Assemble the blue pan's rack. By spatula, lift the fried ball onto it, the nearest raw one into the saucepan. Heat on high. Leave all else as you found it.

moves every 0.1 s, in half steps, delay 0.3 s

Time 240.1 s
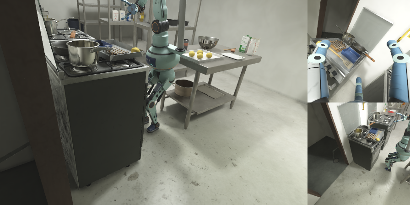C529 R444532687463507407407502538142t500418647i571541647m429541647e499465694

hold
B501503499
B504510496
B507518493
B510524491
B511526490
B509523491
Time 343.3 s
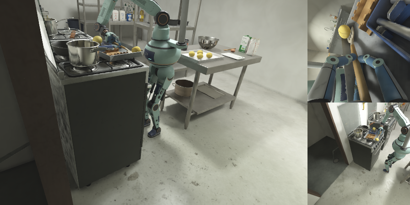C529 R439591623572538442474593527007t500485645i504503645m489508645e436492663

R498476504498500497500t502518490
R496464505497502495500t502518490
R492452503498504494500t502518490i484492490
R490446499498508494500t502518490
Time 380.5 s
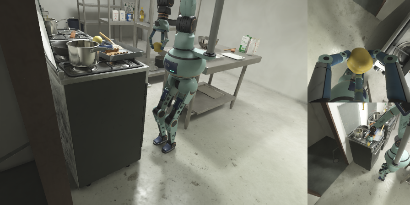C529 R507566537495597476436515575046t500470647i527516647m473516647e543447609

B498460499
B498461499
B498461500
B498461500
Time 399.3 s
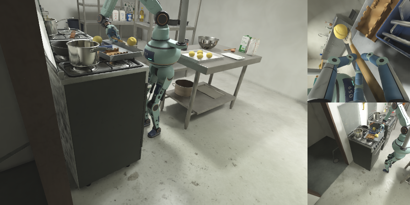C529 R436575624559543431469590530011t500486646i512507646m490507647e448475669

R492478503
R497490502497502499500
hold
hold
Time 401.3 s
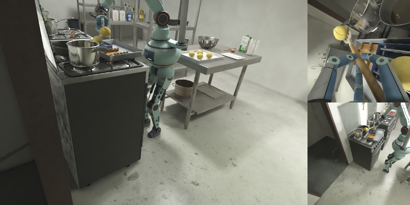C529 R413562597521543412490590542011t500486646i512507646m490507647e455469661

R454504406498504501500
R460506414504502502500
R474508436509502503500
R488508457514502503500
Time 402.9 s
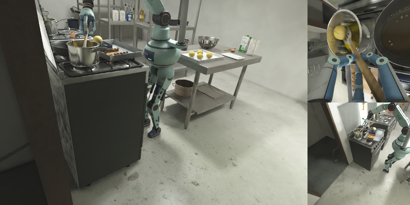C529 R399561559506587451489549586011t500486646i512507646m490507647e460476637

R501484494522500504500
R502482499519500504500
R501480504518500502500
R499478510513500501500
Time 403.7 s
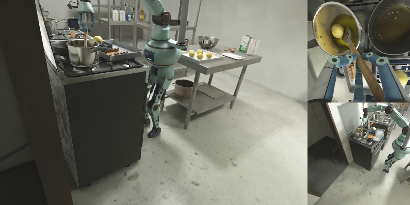C529 R399554558503598481488519597011t500486646i512507646m490507647e461482630

R492470549468500495500
R493470550466500496500
R492474546466500496500
R493478540471500495500
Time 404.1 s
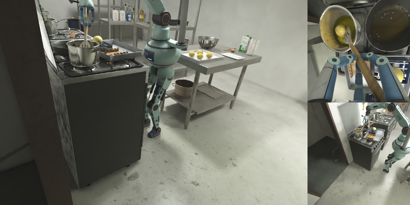C529 R398548567505594465488535593011t500486646i512507646m490507647e463471641

R494486528479500497500
R497492514487500499500
hold
hold
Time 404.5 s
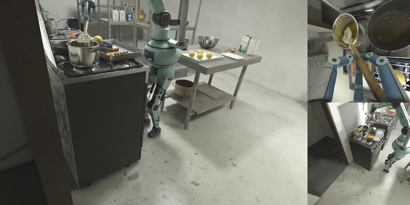C529 R397542575507583445490556583011t500486646i512507646m490507647e465465651

R500498500
hold
hold
hold
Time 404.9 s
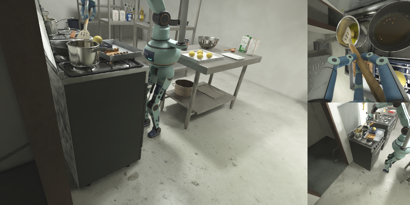C529 R396542576507581442490559580011t500486646i512507646m490507647e465465651

hold
hold
hold
hold
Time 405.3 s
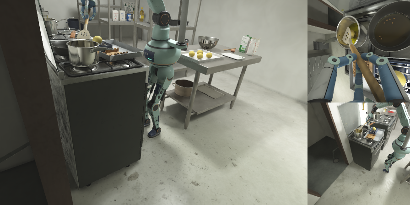C529 R396541576507581442490559580011t500486646i512507646m490507647e465465651

hold
hold
R500500500
hold
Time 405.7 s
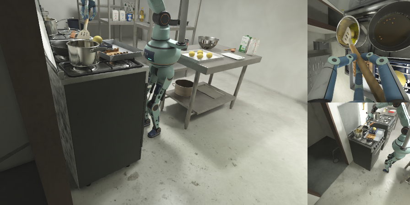C529 R396541576507581442490558580011t500486646i512507646m490507647e465465651

hold
hold
hold
hold
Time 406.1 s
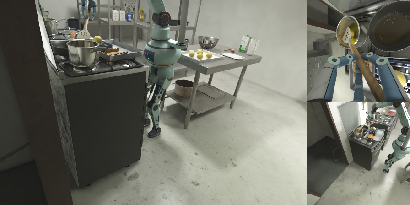C529 R396541576507581442490558580011t500486646i512507646m490507647e465465651

hold
hold
hold
hold
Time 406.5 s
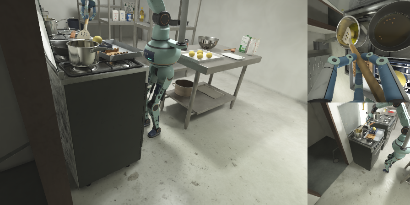C529 R396542576507581442490558580011t500486646i512507646m490507647e465465651

hold
hold
hold
hold
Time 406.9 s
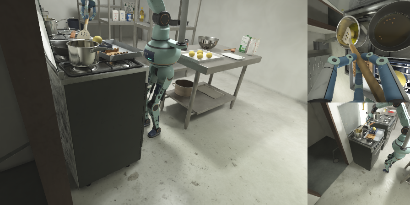C529 R396542576507581442490558580011t500486646i512507646m490507647e465465651

hold
hold
hold
hold
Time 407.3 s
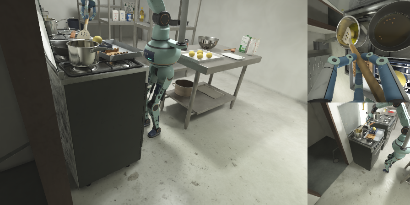C529 R396542576507581442490558580011t500486646i512507646m490507647e465465651

Rt501516492
hold
hold
hold
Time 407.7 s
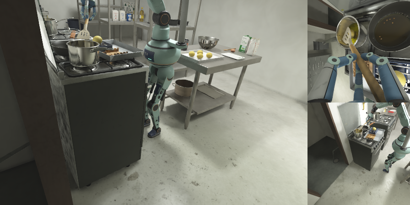C529 R396541576507581442490558580011t500486646i512507646m490507647e465465651

hold
hold
hold
hold
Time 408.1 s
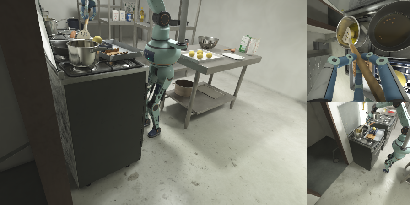C529 R396541576507581442490558580011t500486646i512507646m490506647e465465651

hold
hold
hold
hold
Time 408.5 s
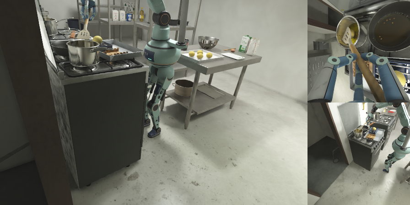C529 R396541576507581442490558580011t500486646i512507646m490506647e465465651

hold
hold
hold
hold
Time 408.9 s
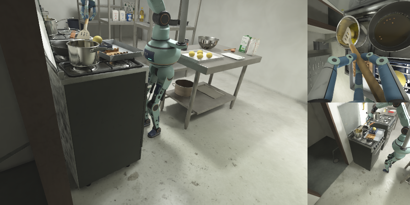C529 R396541576507581442490558580011t500486646i512507646m490506647e465465651

hold
R500500500500498500500t501517491i473484478m527485479
R502500503501490502500
R506500506504480502500
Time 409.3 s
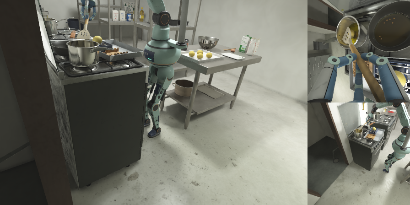C529 R396541576507581442490558580011t500486646i512507646m490506647e465465651

R511500509505464504500
R517500511508448504500
R519500511509440506500
R520500513509436506500
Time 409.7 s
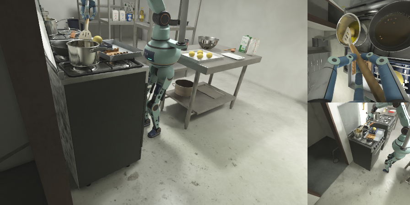C529 R398541577512582445481557580011t500486646i512507646m490507647e463467650

R522500512509436506500
R522500512509436506500
R522502512507436507500
R524502511504436509500
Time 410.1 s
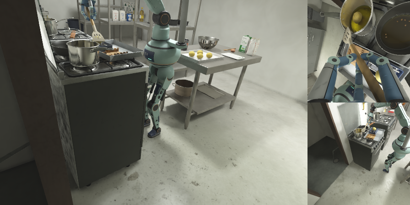C529 R402541580530586460444550566011t500486646i512507646m490507647e458473646

R524502511504436509500
R525502512504436509500
R525504512502438511500
R525502512502438511500
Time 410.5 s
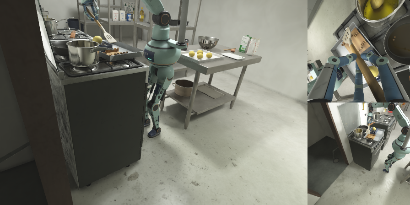C529 R407542584539590481417544534011t500486646i512507646m490507647e456478641

R525502512503436508500
R525506512503436505500
R525508512503436501500
R525508512502436499500
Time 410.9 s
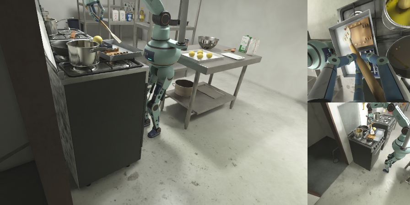C529 R413542587537593501407537493011t500486646i512507646m490507647e460477637

R525508512502436499500
R525508512502438499500
R526510514503438498500
R526512514506438498500
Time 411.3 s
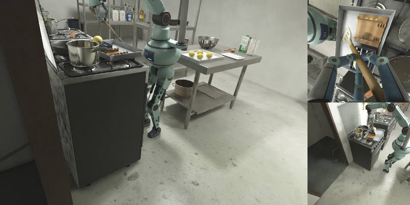C529 R418544590532593519421537451011t500486646i512507646m490507647e464475634

R525514512511438498500
R527516511512438497500
R528520513512438497500
R528522513513438498500
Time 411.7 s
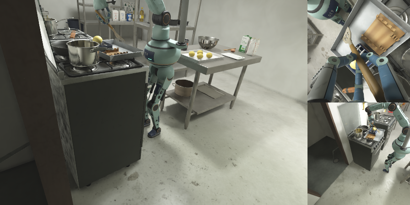C529 R423546594521592534453540421011t500486646i512507646m490507647e470472633

R529522515514438500500
R533528517517438501500
R536540522519442504500
R543554529522446507500
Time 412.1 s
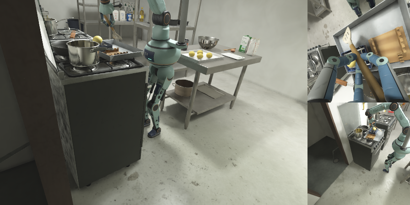C529 R428551597503587549494549413011t500486646i512507646m490507647e478468632

R550566536524450511500
R555574540526454514500
R555578540526454514500
R551580538526456514500t501517491m526484479
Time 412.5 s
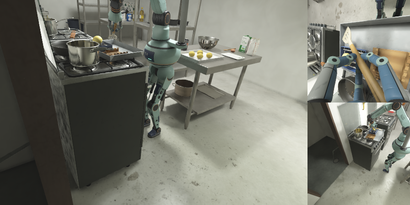C529 R436560603477579557527562426011t500486646i512507646m490507647e486465631

R537578533523468513500t501517491
R523574523519480511500t501517491
R511568512515490512500t501517491
R503556505509498511500t501517491i473484479
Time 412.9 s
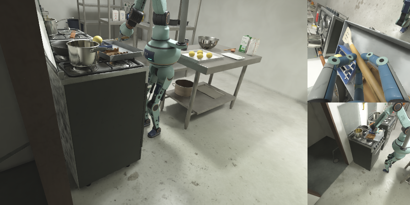C529 R446577611450563559541577452011t500486646i512507646m490507647e492469622

R501538502506500506500t501517491
R500522500504500502500t501517491
Rt501517491
R500502500t501517491
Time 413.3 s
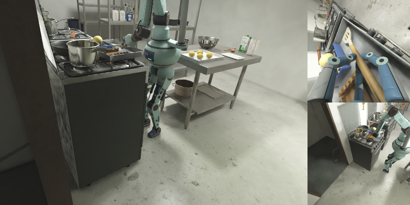C529 R448590613441553561537585463011t500486646i512507646m490506647e492479611

Rt501517491
Rt501517491
Rt501517491
Rt501513494i479488485m521488485
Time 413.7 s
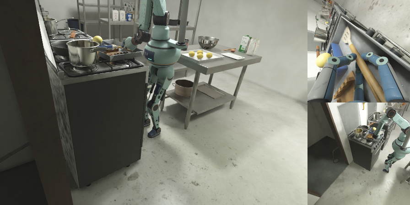C529 R448591613441551562536586464011t500486646i512507646m490506647e492481610

R500502500t500504498i492496496m508496496
Rt500499500i501500500m499500500
R500500500500500500500t500497500i502501500m497501500
Rt500495500i504502500m496502500
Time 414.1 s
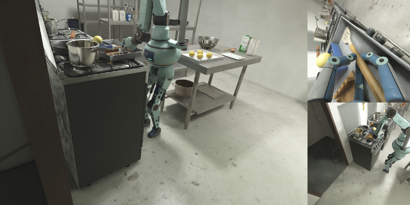C529 R448592613441551562536586464011t500486646i512507646m489507647e492481610

Rt500491500i507504499m491505499
Rt500494500
Ri503502500m495502500
Ri502501500
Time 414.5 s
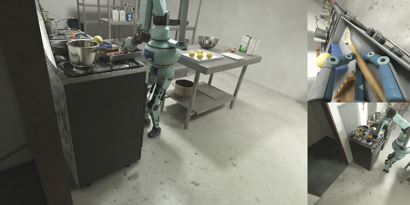C529 R448592613441551562536586464020t500481646i516509647m485509647e492481610

Ri501501501m498501501
R500502500
Rm499502500
hold
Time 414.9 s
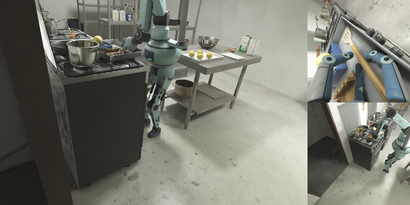C529 R448592613441551562536586464030t500476646i520511646m480511646e492481610

Ri501502501
Rm499503501
hold
hold
